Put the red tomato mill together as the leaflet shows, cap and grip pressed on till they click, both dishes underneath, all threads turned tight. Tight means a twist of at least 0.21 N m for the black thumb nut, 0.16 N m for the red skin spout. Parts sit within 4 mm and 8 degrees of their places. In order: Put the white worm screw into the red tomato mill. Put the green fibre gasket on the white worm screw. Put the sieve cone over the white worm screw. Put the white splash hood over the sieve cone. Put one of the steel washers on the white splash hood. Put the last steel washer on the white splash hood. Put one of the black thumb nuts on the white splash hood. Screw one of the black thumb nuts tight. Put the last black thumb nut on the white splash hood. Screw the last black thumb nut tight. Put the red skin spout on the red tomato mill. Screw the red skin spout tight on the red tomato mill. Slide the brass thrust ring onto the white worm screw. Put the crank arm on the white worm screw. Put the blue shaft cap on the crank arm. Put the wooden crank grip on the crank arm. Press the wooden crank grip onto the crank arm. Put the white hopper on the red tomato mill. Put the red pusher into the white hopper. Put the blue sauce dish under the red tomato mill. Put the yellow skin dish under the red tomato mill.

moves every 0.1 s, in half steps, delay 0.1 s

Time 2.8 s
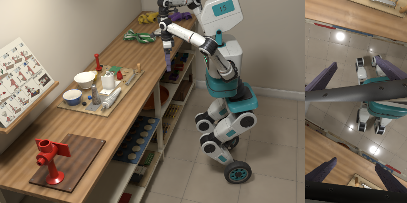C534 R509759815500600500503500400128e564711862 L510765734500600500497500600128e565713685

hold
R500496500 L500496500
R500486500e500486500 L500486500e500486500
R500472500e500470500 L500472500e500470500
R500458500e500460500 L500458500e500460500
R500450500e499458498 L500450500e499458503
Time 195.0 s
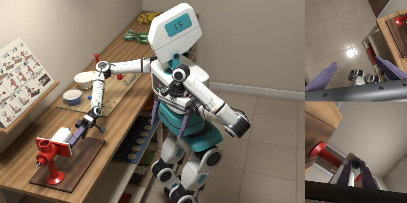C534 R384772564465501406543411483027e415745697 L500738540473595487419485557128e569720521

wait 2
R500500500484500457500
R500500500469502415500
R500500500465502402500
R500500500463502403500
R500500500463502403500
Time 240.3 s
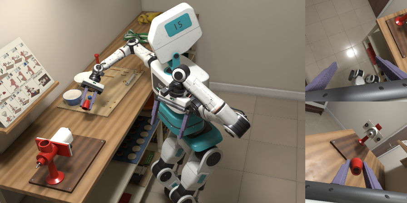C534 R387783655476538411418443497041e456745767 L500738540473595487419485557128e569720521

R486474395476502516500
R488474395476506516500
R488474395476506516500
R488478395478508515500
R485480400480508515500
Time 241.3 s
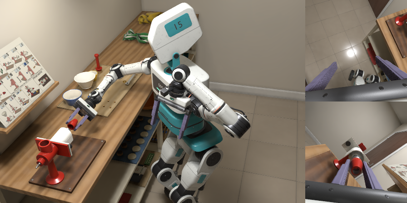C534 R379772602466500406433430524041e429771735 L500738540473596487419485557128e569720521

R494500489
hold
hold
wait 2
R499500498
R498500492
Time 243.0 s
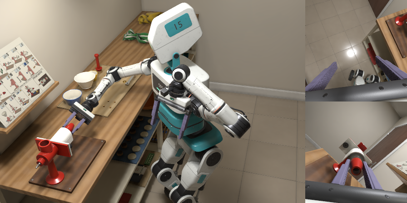C534 R376772594465500406421446529041e426771728 L500738540473595487419485557128e569720521

R500500500465502408500
R500500500465502408500
R500500500465502408500
R500500500467502408500
R500500500467502408500
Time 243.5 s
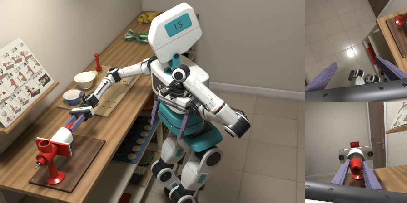C534 R376772594466501406413537532041e426772728 L500738540473596487419485557128e569720521

R500500500467502408500
R500500500467502408500
R500500500467504408500
R500500500467502408500
R500500500467502408500e507518496
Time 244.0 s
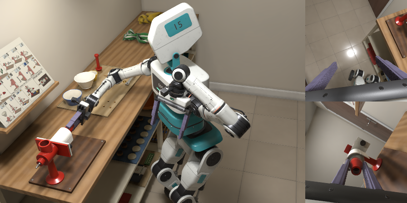C534 R376772594465501406477597509041e427775727 L500738540473596487419485557128e569720521

R500500500467502408500e511526494
R500500500467500408500e512530492
R501500502465500408500
R501500502465502408500
R501500502469500415510
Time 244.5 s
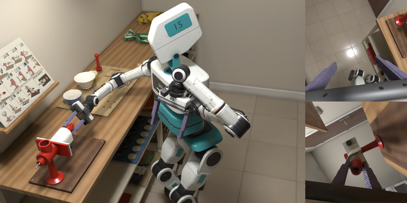C534 R376772594466501406561577479041e430782725 L500738540473596487419485557128e569720521

R501500502479500448507
hold
hold
R498500501502500508500
R499500498515500541500
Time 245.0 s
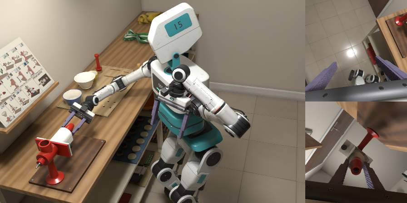C534 R376772594466501406581551471048e432787724 L500738540473595487419485557128e569720521

R500500500529500577500
R500500500533500592500
R500500500536500593500
R500500500536500593500
R500500500535498592500
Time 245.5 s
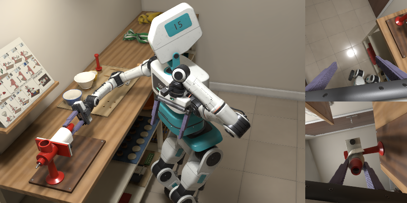C534 R376772594465501406523597493048e429780726 L500738540473595487419485557128e569720521

R500500500535498592500
R499500503534500594500
R500500500533498592500
R500500500535498592500
R500498500535500592500
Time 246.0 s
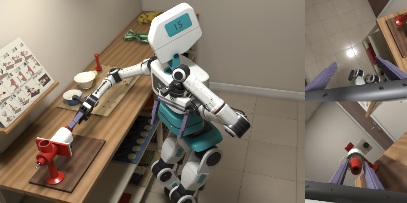C534 R376772594465501406439576523048e427774728 L500738540473595487419485557128e569720521

R502500499533500592500
R500500500534500594500
R498502501536498593500
R498498501535498592500
R500500500533500592500
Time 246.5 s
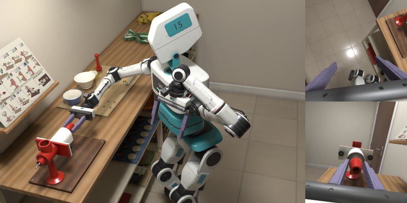C534 R376772594465501406407490535048e426772728 L500738540473595487419485557128e569720521

R502500499533500592500
R502500499535498592500
R500498500535498592500
R500500500533500592500
R500500500533500592500
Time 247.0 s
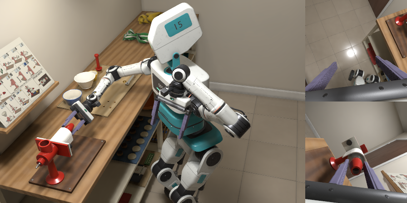C534 R376772594465500406453413517048e425770728 L500738540473595487419485557128e569720521

R500500500534498586500
R500500500521500554500e494482502
R500502500
hold
R498500501499500498460
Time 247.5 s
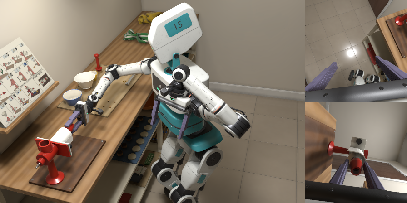C534 R376772594465500406502400499048e424767728 L500738540473596487419485557128e569720521

R500500500500500500460
R500500500500500500460
R500500500500500500460
R500500500500500500490
R500500500500500500490
R500500500499500498490
hold
R500500500500500500500
hold
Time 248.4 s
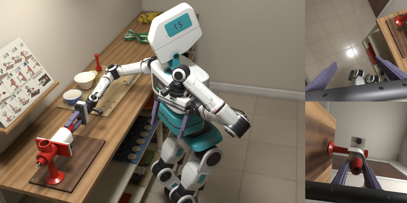C534 R376772594465500406501400499041e425767728 L500738540473595487419485557128e569720521

hold
R500500500485500461500
R500500500471500421500
R500500500464500407500
R500500500464500407500
R500500500464502407500
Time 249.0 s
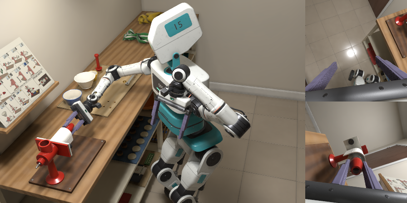C534 R376772594466501406447417519041e425769728 L500738540473595487419485557128e569720521

R500500500464502407500
R500500500464502407500
R500500500465502408500
R500500500465504408500
R500500500464504407500
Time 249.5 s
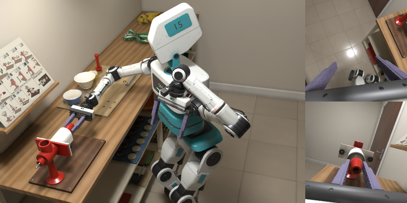C534 R376772594466501406406498534041e425770728 L500738540473595487419485557128e569720521

R500500500466504406500
R500500500466502406500
R500500500466502406500
R500500500467502408500
R500500500467502408500
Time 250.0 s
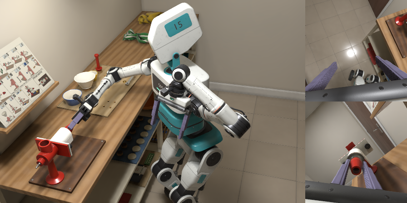C534 R376772594466501406445581520041e426772728 L500738540473596487419485557128e569720521

R500500500466502406500
R500500500466502406500
R500500500467502408500
R500500500467502408500
R500500500466500406500
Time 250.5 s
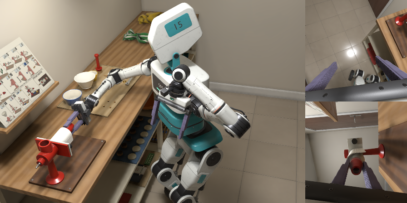C534 R376772594466501406530595490041e427775727 L500738540473596487419485557128e569720521

R500500500466500406500e511524494
R500502500466502406500
R500502500466500406500
R500502500468500414510
R500502500479502448507
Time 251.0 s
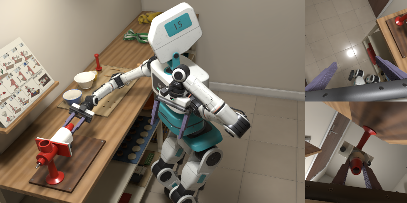C534 R376772594466501406590529468041e430782725 L500738540473595487419485557128e569720521

hold
R500500500499500498500
R500496500502500508500
R500498500515500541500
R500500500529500577500
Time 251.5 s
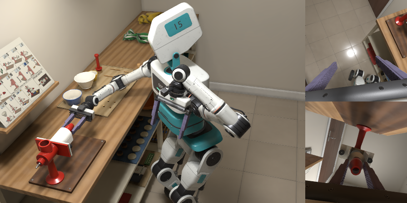C534 R376772594466501406592519467048e432785724 L500738540473596487419485557128e569720521

R498500501533500592500
R500500500534498594500
R499500503537498595500
R501500502536500593500
R500500500534500594500
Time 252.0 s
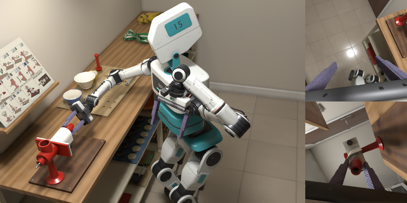C534 R376772594466501406541590486048e427776727 L500738540473595487419485557128e569720521

R499500498534500594500
R500500500536500593500
R502500499535500592500
R500498500535498592500
R498500501536498593500
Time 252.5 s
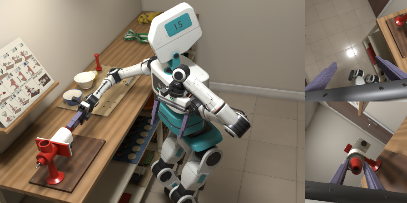C534 R376772594465501406454587518048e427773727 L500738540473595487419485557128e569720521

R498500501534500594500
R500502500533500592500
R502500499533498592500
R500498500536498593500
R498498501536500593500
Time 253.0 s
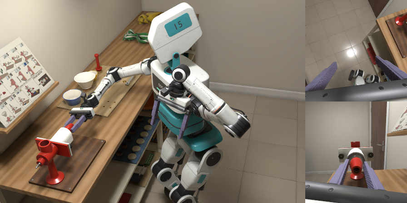C534 R376772594465501406407510535048e426771728 L500738540473595487419485557128e569720521

R500500500534500594500
R502500499533498592500
R502500499535498592500
R500500500536500593500
R500500500534500594500
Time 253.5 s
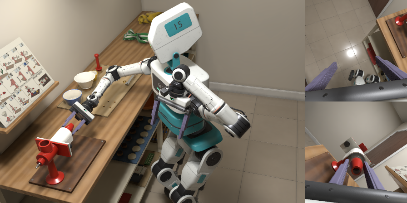C534 R376772594465501406439424522048e425769728 L500738540473595487419485557128e569720521

R500500500534500594500
R498500501536500593500
R500498500535500592500
R500500500534498586500
R500500500521498552500
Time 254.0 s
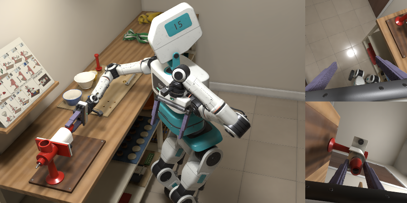C534 R376772594466500406523403491048e424765728 L500738540473595487419485557128e569720521

R498500501505500517500
R500500500e498494501
R500502500499500498460e496488499
R500500500500500500460e498494501
R500500500500500500460e501500502
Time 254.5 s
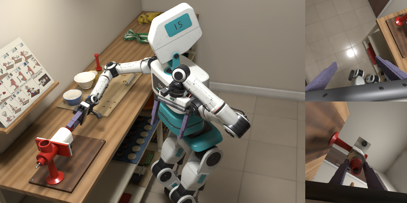C534 R376772594466500406538409486048e423763728 L500738540473596487419485557128e569720521

Re501500502
R500500500499500498460
hold
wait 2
R500500500485500461500
R500500500470500419500
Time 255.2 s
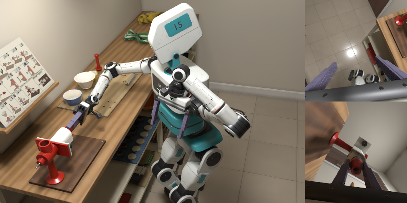C534 R376772594466500406538408486040e423763728 L500738540473595487419485557128e569720521

R500500500466500406500
R500500500466500406500
R500500500466502406500
R500500500466502406500
R500500500464502407500
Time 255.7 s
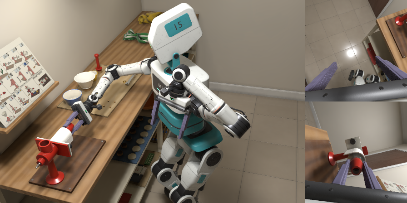C534 R376772594466501406456411516040e424767728 L500738540473595487419485557128e569720521

R500500500464502407500
R500500500464502407500
R500500500464502407500
R500500500464502407500
R500500500464502407500
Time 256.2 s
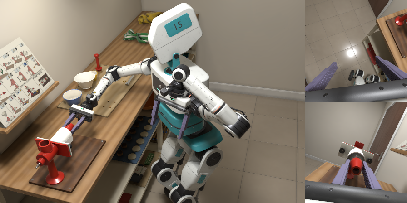C534 R376772594466501406407488534040e425769728 L500738540473596487419485557128e569720521

R500500500466504406500
R500500500466504406500
R500500500466504406500
R502500499466504406500
R502502499466502406500
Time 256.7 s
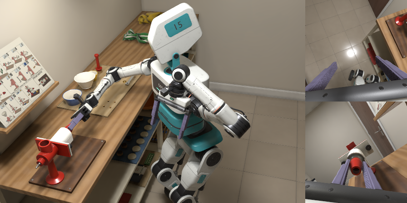C534 R376772594466501406438575523040e426771727 L500738540473596487419485557128e569720521

R502502499466502406500
R502500499466502406500
R502500499466500406500
R502500499466500406500
R502500499466500406500e508518498
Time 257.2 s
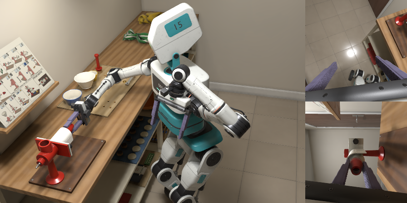C534 R376772594466501406522597493040e426773727 L500738540473596487419485557128e569720521

R502500499466500406500
R502500499466502406500
R502500499466502406500e512530492
R502500499465502408500
R502500499464502407500
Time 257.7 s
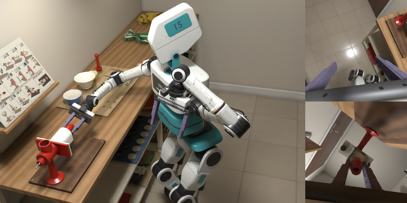C534 R376772594466501406588536469040e428779726 L499738540473596487419485557128e569720521

R503500501466502412510
R503500501479502446508
hold
hold
hold
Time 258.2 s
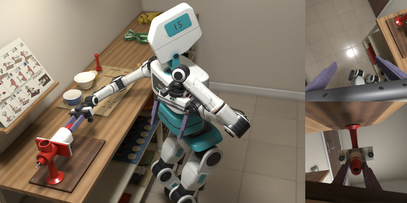C534 R376772594466501406590472468040e432786723 L499738540473596487419485557128e569720521

hold
hold
hold
R496500501503502510500
R496500499516500543500
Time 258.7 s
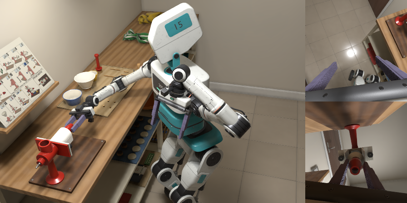C534 R376772594466501406591474467048e432787723 L500738540473595487419485557128e569720521

R498500501530500583500
R499500503538500599500
R500500500538500601500
R500500500538498601500
R500500500538498601500
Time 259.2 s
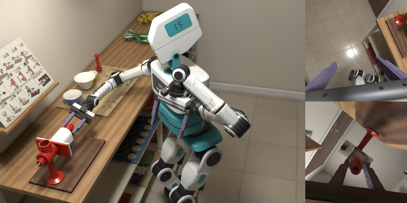C534 R376772594466501406578556472048e429779726 L500738540473595487419485557128e569720521

R498500501538500601500
R500500500538500601500
R500498500538498601500
R500500500538498599500
R498502501536500600500
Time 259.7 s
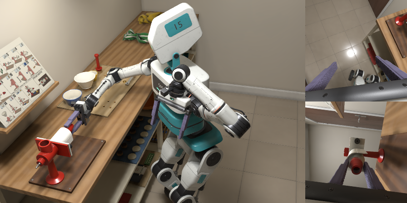C534 R376772594466502406495600504048e426773727 L500738540473595487419485557128e569720521

R500500500536500600500
R500500500538500601500
R500500500538498601500
R500500500538498599500
R500500500536500600500
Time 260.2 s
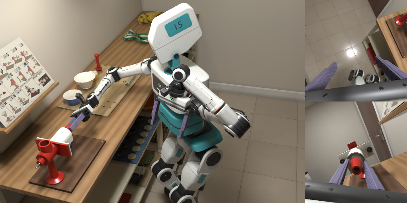C534 R376772594465501406417546531048e425771727 L500738540473595487419485557128e569720521

R500498500537500602500
R500500500538498601500
R500500500538498601500
R500500500538500599500
R500500500538500599500
